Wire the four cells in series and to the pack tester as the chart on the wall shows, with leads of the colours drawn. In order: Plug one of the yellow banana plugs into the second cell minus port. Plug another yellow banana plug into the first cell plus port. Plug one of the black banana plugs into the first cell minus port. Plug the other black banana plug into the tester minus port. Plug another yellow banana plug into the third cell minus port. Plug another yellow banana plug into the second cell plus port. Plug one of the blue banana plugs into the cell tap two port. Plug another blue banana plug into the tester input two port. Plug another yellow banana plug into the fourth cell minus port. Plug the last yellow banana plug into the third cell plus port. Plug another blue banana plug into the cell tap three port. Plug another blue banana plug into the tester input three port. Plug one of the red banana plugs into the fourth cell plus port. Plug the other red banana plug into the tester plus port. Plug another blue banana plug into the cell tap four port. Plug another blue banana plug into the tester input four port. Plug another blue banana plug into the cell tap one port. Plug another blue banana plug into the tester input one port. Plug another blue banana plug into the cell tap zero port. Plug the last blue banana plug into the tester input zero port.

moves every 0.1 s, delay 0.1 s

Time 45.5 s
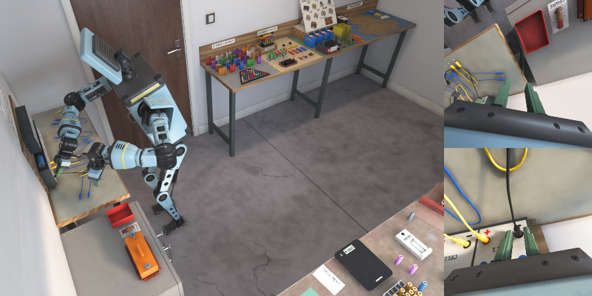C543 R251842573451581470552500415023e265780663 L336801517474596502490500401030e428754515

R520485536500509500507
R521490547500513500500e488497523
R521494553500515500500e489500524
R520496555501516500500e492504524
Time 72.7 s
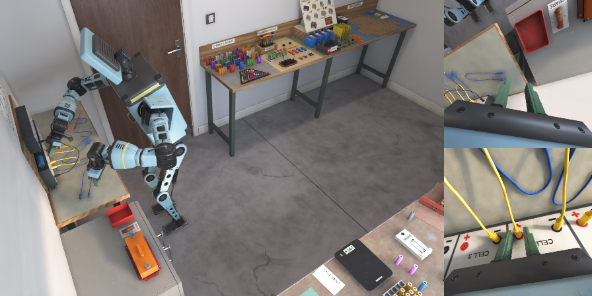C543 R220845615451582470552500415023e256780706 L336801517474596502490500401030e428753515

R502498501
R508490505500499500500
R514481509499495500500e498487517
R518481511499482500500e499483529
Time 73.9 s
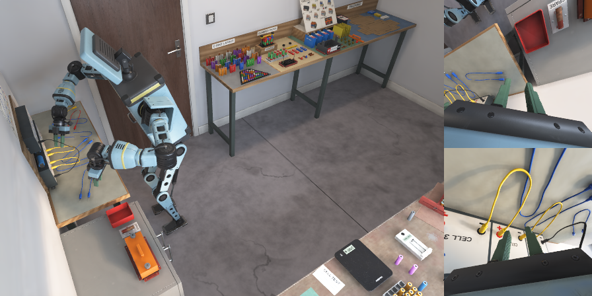C543 R236837625495581442600500492030e256761725 L337801517474596502490500401030e428753515

R511499508500474500500e501504503
R511498508500473500500e501508502
R512498510500470500500e501511500
R514500513500464499500e499512495
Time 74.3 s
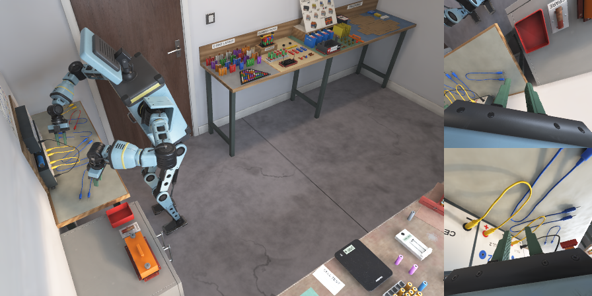C543 R240837628515582444597500526030e256763726 L337801517474596502490500401030e428753515

R515498514499459500500e497509488
R516498516499456500500e496507483
R516498518500455500500e496504478
R515499520500454500500e495502475
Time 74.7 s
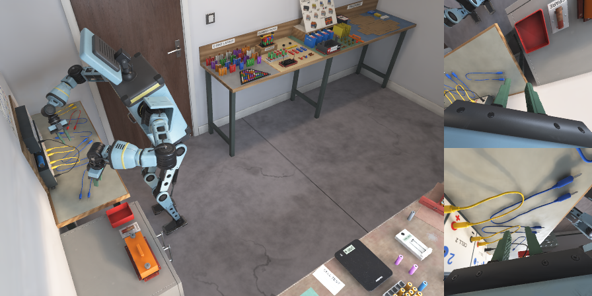C543 R246836635544581462565500576030e255767722 L336801517474596502490500401030e428754515

R514499520500454501500e496500474
R513500521500454501500e496500474
R511498520500454501500e497497476
R511500521500454500500e497497478
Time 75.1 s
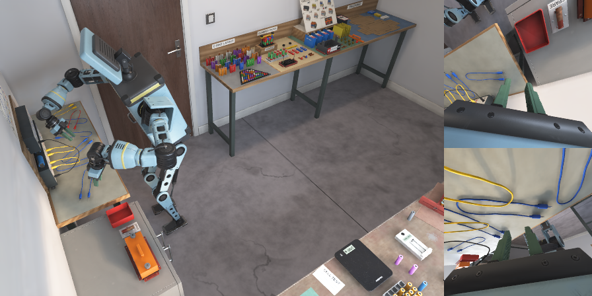C543 R252836644557582498502501600030e253767712 L336801517474596502490500401030e428753515

R509499521500454500500e498495481
R508500521500454500500e499495484
R507501519500456501500e500495488
R507505518500459501500e500496492
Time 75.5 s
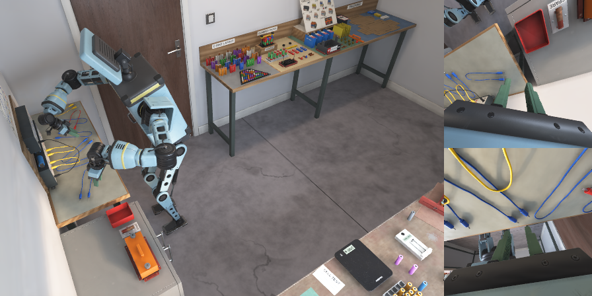C543 R256836652545582534439501579030e253766704 L337801517474596502490500401030e428754515

R506510516500466500500
R505519513500480500500
R504522509500492500500
R502514505
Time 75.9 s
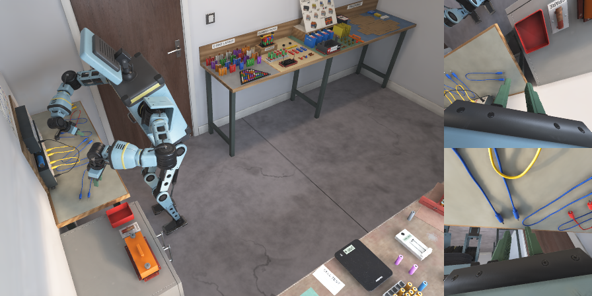C543 R259843659527582550412500547030e253767702 L337801517474596502490500401030e428754515

R500504501
hold
hold
hold
R501509502
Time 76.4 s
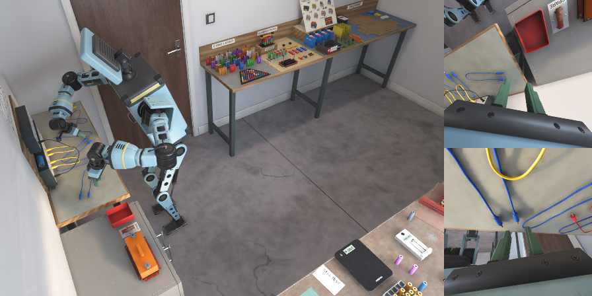C543 R259844659527583550412500547030e253768702 L337801517474596502490500401030e428754515

R502518504
R502522504
R501521503
R501518502501501500500e501507495
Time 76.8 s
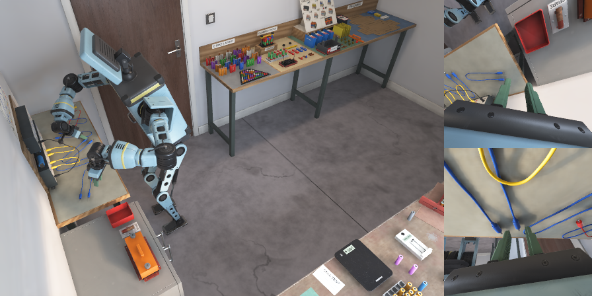C543 R259851661527582550412500547030e253771702 L337801517474596502490500401030e428754515

R500514500
R499507499
hold
hold
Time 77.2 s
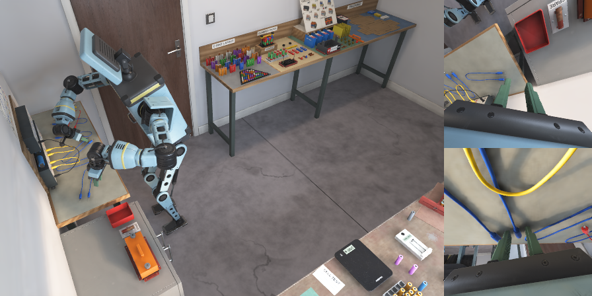C543 R260855661528582550412500548030e254774700 L337801517474596502490500401030e428754515

R500502500499500500470
hold
hold
hold
hold
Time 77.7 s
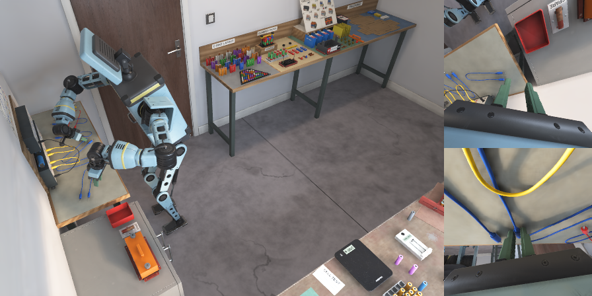C543 R259855661527582550412500548012e254774700 L337801517474596502490500401030e428754515

hold
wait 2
R501491501
R502478501500500500500
R503459500500504500500
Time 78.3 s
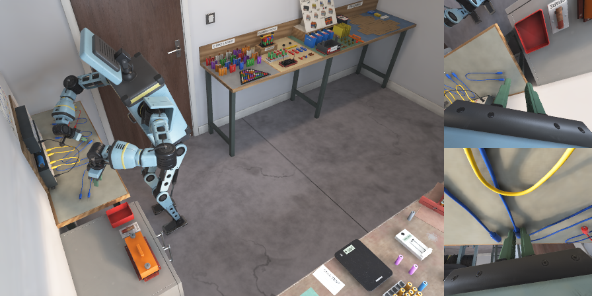C543 R260854661528582550412500548012e254773701 L337801517474597502490500401030e428754515

R508446499500510500500e497473516
R516439499500522500500e499470524
R525437497501533500500e501473530
R528438496501539499500e504476535
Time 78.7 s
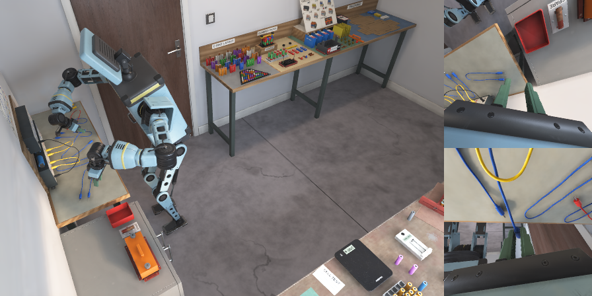C543 R265830660537583542426500567012e253760712 L337801517474596502490500401030e428754515

R528439494500541499500e507477538
R526437492500542499500e510477539
R524438490500542499500e512479537
R520438490500542499500e515478537
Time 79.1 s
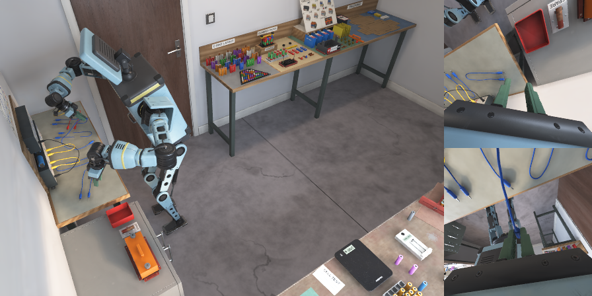C543 R275806658553583517469500595012e256752724 L336801517474596502490500401030e428754515

R516438490500542499500
R513438490500542499500
R510439490500542499500
R503438489500542499500e517480523
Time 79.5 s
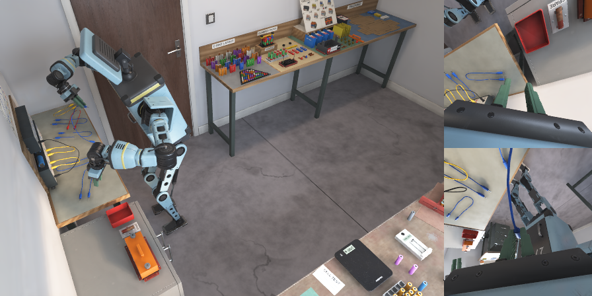C543 R282780654554582482531501595012e262744739 L337801517474596502490500401030e428754515

R496438489500542499500e516477516 Le500498500
R486439488500541500500e513476509
R475441487500542500500e509476500
R466445486500542500500
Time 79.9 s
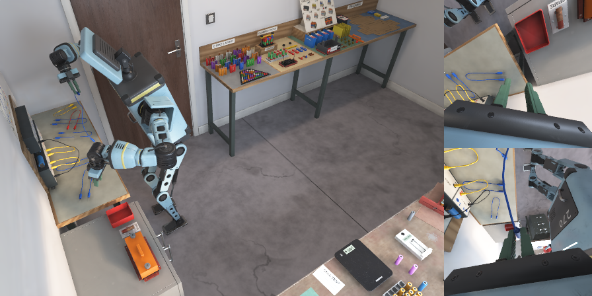C543 R281753649534582454580500560012e269735746 L337801518474597503490500401030e427753515

R459456488500542500500
R452475491500542500500e500487490
R448490493500542500500e499492492
R444499496500542500500e496495489
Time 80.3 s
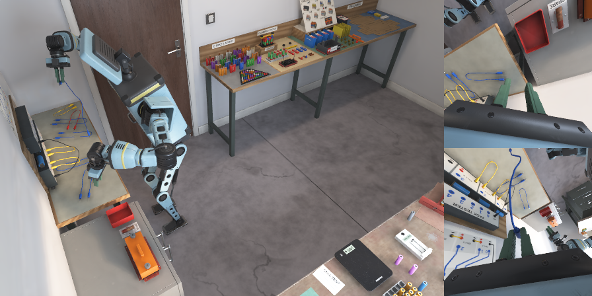C543 R264734644501582443600500503012e271726743 L337801517474596502490500401030e428754515

R445501499500541501500e495495487
R446508502500542501500e496494488
R448518504500541501500e497494489
R455532505500536501500
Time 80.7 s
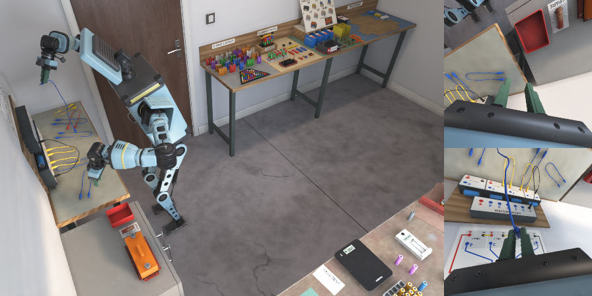C543 R241735644468582452583500444012e269724738 L337801517474596502490500401030e428754515

R462547505501529500500
R473557501501517500500
R484562495e491519499
R496563490e492517498
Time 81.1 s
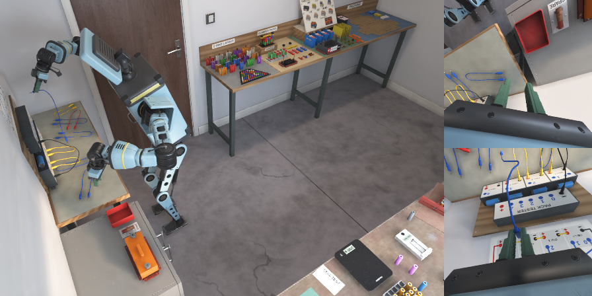C543 R224752645451582470553500415012e266726735 L336801517474596502490500401030e428754515

R505562485
R511562481499500501500
R513563479
R514562479e487518477
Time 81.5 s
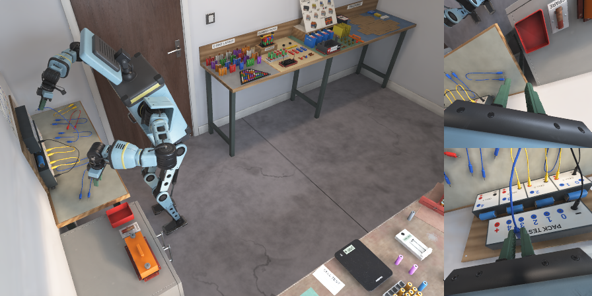C543 R225779639450582470552500415012e262734732 L337801517474596502490500401030e428754515

R514562479e488517474 Le500497499
R514561479e488520472
R513558480e489523471
R512553484e491524474
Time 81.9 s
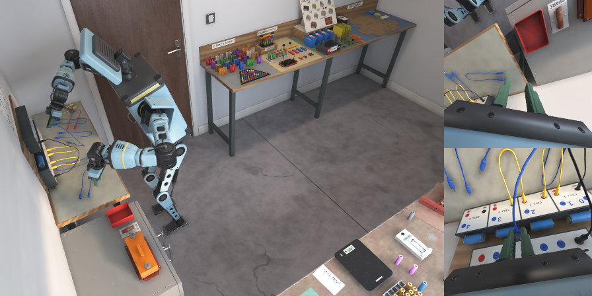C543 R230805630450581470552500415012e256742721 L336801517474596502490500401030e428753515

R508542487e494522479
R495530487e496516482
R484527486
R483520488
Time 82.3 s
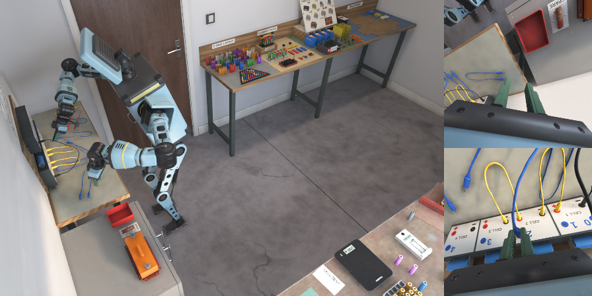C543 R233825623450581470552500415012e253751711 L337801517474596502490500401030e428753515

R488512491
R494506497
hold
R500499500
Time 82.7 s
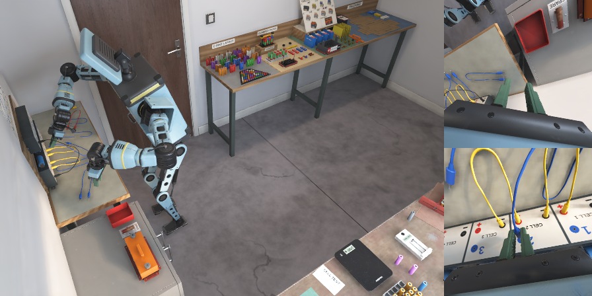C543 R227831620450581470552500415012e252755706 L336801517474596502490500401030e428753515

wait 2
R500500500
R499500499
R496501497
R494501496500501500500
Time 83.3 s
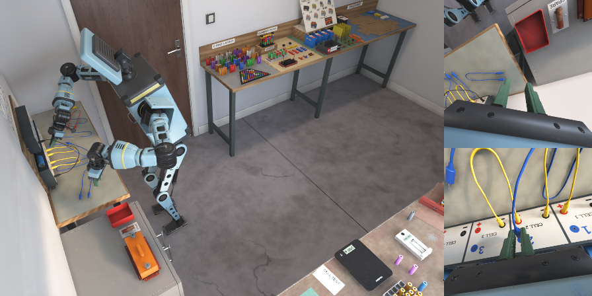C543 R227831619450581470552500415012e252755706 L337801517474596502490500401030e428753515

R494501497
R496501498
R497501498
R497501498
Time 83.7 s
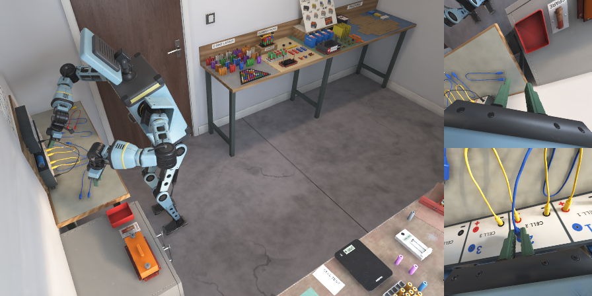C543 R225831618450581470552500414012e252756705 L336801517474596502490500401030e428753515

R496501498
R493500496499500500500
R489500493
R485500491499500501500e500499491
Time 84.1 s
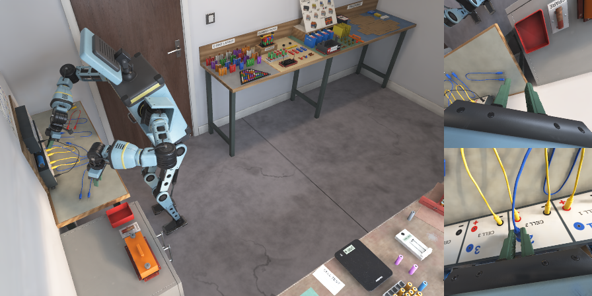C543 R223832617450581470551500414012e252756704 L337801517474596502490500401030e428753515

R486500491
R485499492499500502500
R488499494
R491499496
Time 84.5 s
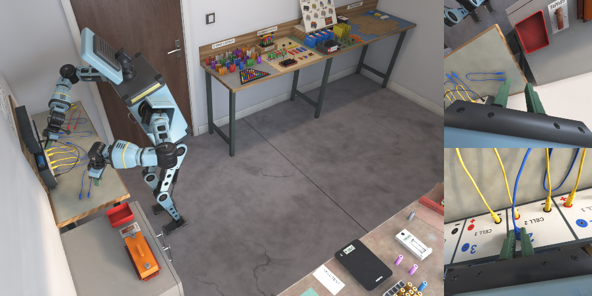C543 R221832616451582470552500414012e252756702 L337801518474596502490500401030e428753515

R496499499499500502500
R499500500
hold
hold
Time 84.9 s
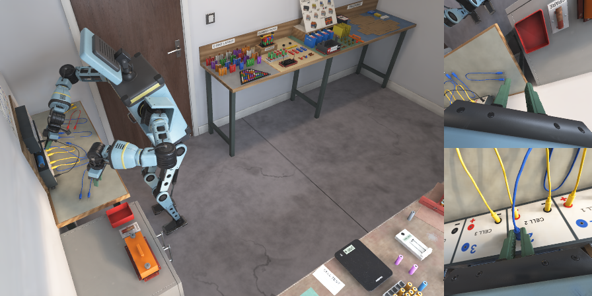C543 R221832616451582470552500414012e252756702 L336801517474596502490500401030e428753515

hold
R499499500500500500512
hold
hold
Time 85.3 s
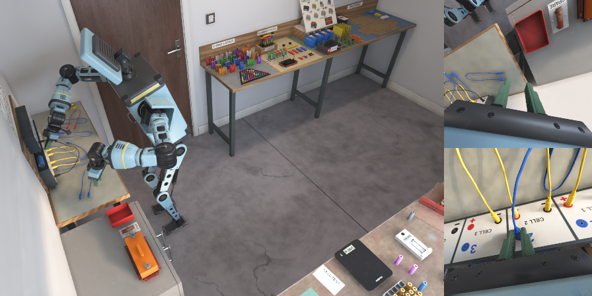C543 R221832616451582470552500415020e252756702 L337801517474596502490500401030e428753515

R500501500
R501499501
R508491505500501500500
R515483513500504500500
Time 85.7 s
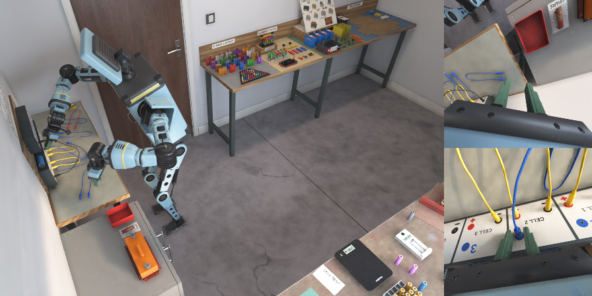C543 R221831616450582470552500414024e252755704 L336801517474596502490500401030e428753515

R519488529500516500500e501492514
R521500544500530500507e501499511
R522512552500539500500e500508506
R521517555500543500500e500513503
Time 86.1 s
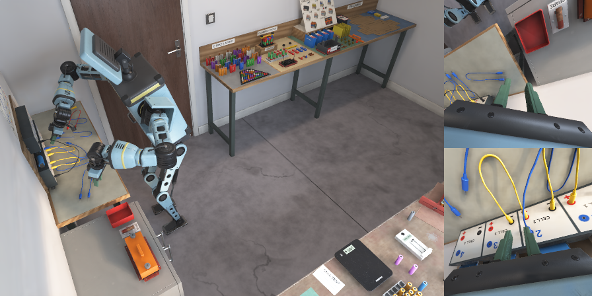C543 R229828627445582482531500405030e253753708 L337801518474596502490500401030e428753515

R519523553501541499500e500517502
R515524545501535499500e500518502
R507528530501522499500e500518501
R498526513500509500500e500515499
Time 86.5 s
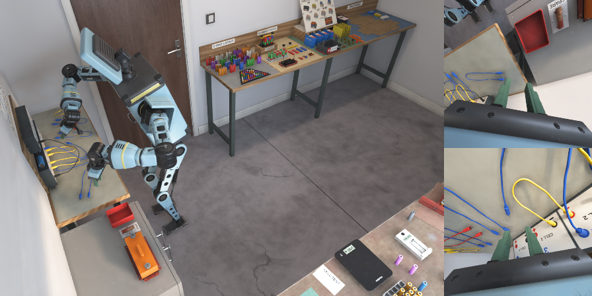C543 R237836649445582514474499403031e253760710 L337801517474596502490500401030e428753515

R496516503500502500500
hold
R500500500
hold
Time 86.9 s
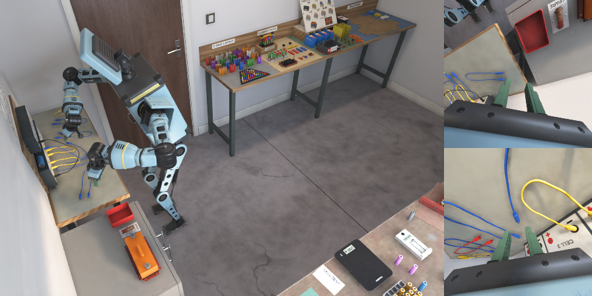C543 R236844652446582519466500406031e253764709 L336801517474596502490500401030e428753515

R500502500
R497509500500498500500
R494517501500497500500
R493522502
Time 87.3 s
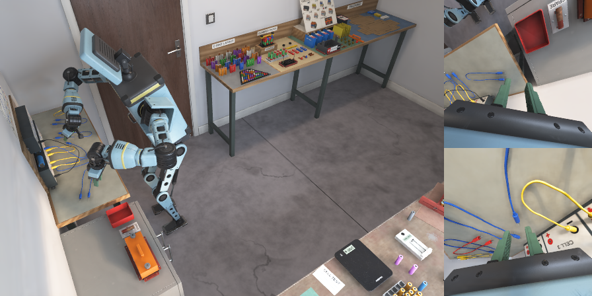C543 R235845652446582518468500405031e253765709 L337801517474596502490500401030e428753515

R495521501500498500500
R498518500
R500514500e501504496
R500508500
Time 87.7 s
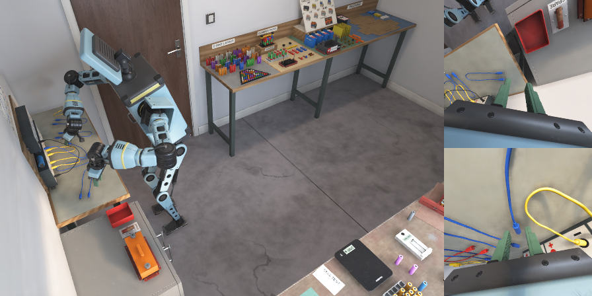C543 R233854653446582517470500405031e253770709 L336801517474596502490500401030e428753515

hold
hold
R500502500500500499470
hold
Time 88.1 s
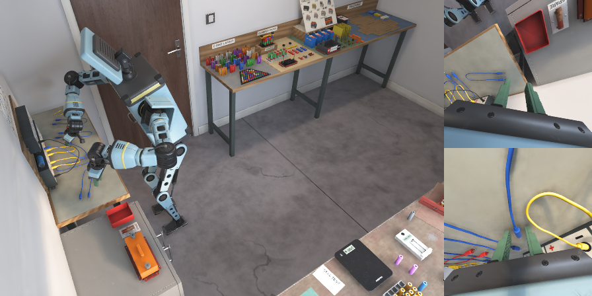C543 R233855653445582517470500405030e253770708 L337801517474596502490500401030e428753515

hold
hold
hold
hold
R500490502
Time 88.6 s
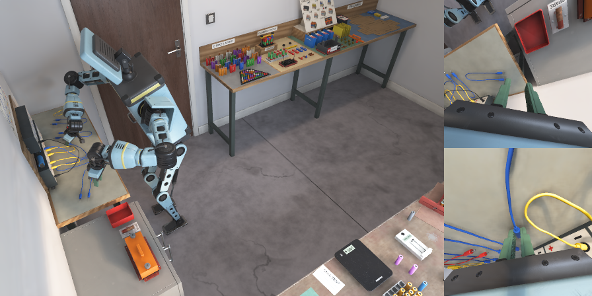C543 R233855652446582516471500404012e253770708 L337801517474596502490500401030e428753515

R499476501
R497461495500495500500
R497454490500490500500e499472510
R496448484500485500500e500468511
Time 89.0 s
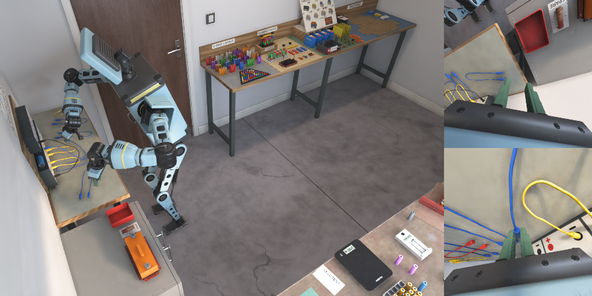C543 R233846652446583515473500404012e253765711 L336801517474596502490500401030e428753515

R495445480500481500500e501468512
R495445478500478500500e503470513
R496445478500478500500e504472513
R496444478500478500500e506472511
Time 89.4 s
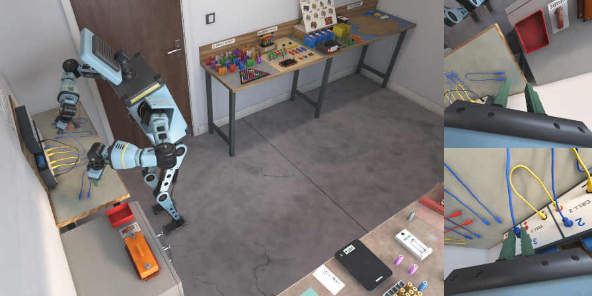C543 R231823644443582500500500400012e254752716 L337801517474597503490500401030e428753515

R496445478500478499500e506476511
R495444476500478499500e506477508
R495451477501478499500e505481504
R491468477500480500500e503487500
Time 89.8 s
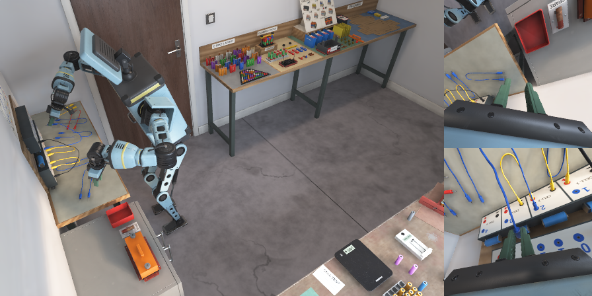C543 R229797633448583480536500407012e257739720 L337801517474597502490500401030e428753515

R488492479500485500500e499498493
R488514485500492500500
R491519491
R496515497
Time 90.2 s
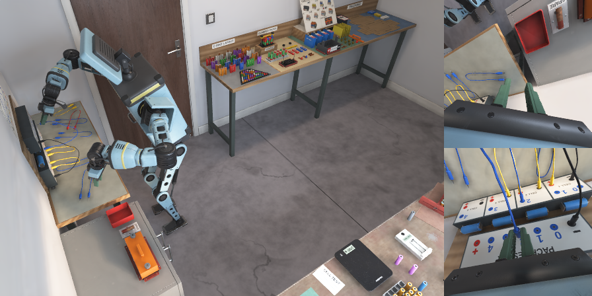C543 R225793626453583471552500415012e256739718 L336801517474596502490500401030e428753515

R499506500
hold
hold
hold
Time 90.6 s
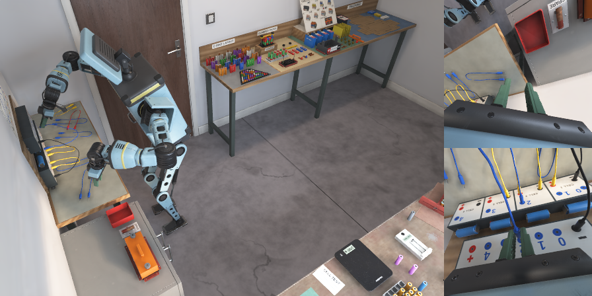C543 R224797625452583470552500415012e256741717 L337801517474596502490500401030e428753515

R496501497
R493501495500499501500
R493501496
R495501497
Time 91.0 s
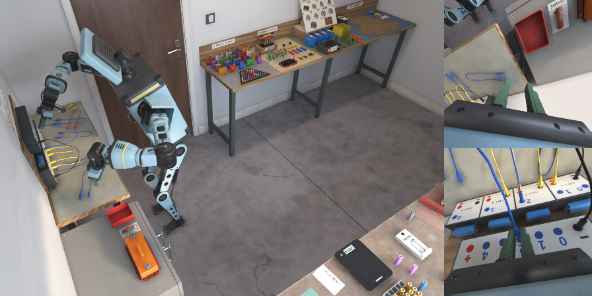C543 R222797624452583470553500415012e255741716 L336801517474596502490500401030e428753515

R497502498
R498502498
R496501498
R495499497
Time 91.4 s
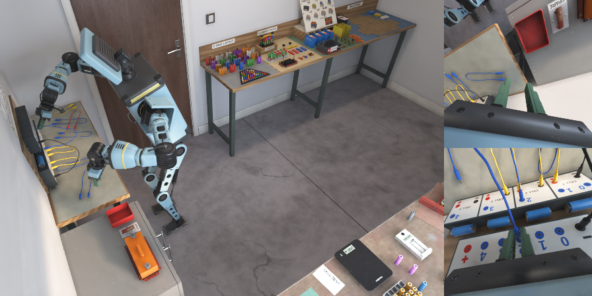C543 R221798623452582470553500415012e255742715 L337801517474596502490500401030e428753515

R491500494
R487500492499500501500
R486500492
R487500492
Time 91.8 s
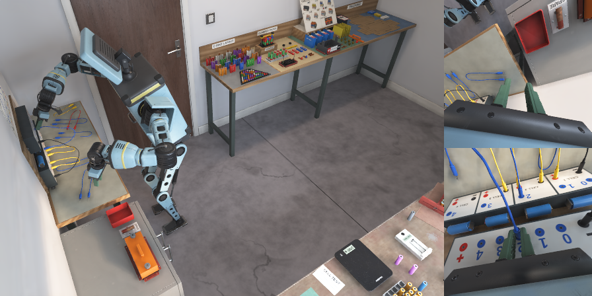C543 R218798621452582470553500415012e255742713 L337801518474596502490500401030e428753515

R489499493499501502500
R490499494
R494499497499500502500e501496502
R499500500499500501500
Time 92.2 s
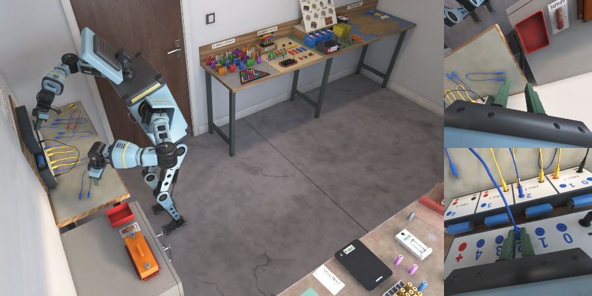C543 R217798621452583471553500415012e254743712 L337801518474596502490500401030e428753515

R499500500
hold
hold
hold
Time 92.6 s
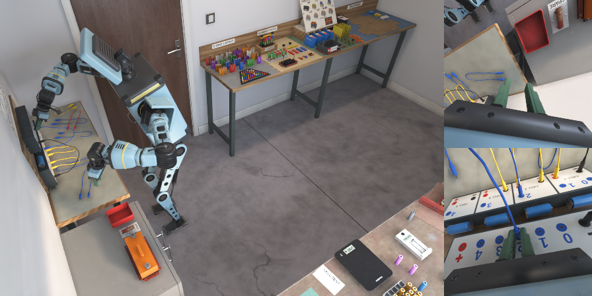C543 R217798621452583470553500415012e255742712 L337801517474596502490500401030e428753515

hold
R499500500500500500511
hold
hold
hold
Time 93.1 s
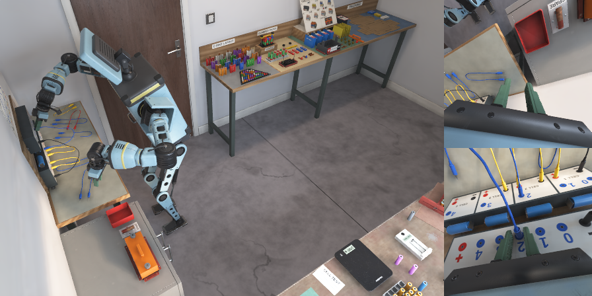C543 R217798621452583470553500415023e255742712 L336801517474596502490500401030e428753515

R502498501
R507490505500501501500
R511483514500504501500
R507490532500515500500
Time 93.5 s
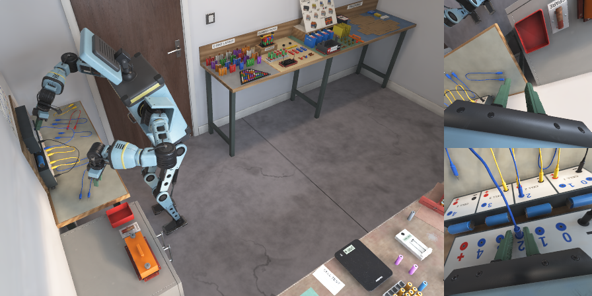C543 R218796622452582470552500415023e255741713 L336801517474596502490500401030e428753515

R499502550500527500507e505498523
R492514560500535500500e504504521
R488518564500539500500e504506521
R488521566500541500500e503510517
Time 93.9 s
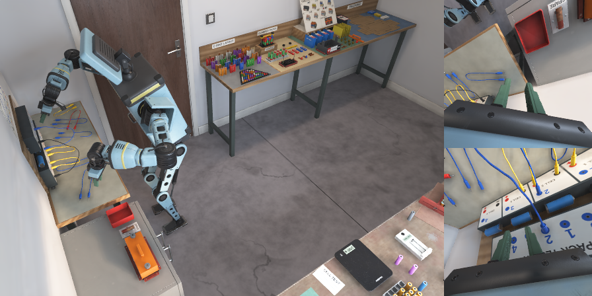C543 R219796640444582488521500402030e257740723 L337801517474596502490500401030e428753515

R489521565500541501500e503510516
R490523565500541500500e503511514
R490521564500541500500
R491521564501541500500
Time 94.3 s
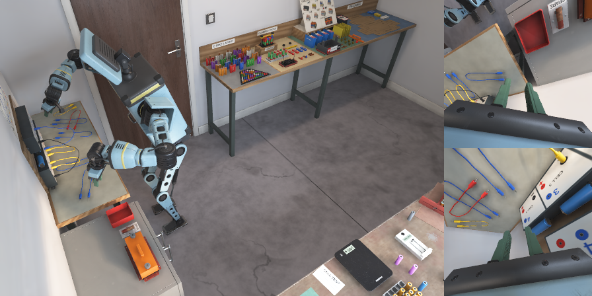C543 R214805668447582521461499408030e258745730 L337801517474596502490500401030e428753515

R492522564501540500500
R493521562500540501500e504510512
R493521561500540501500
R494521561500541500500
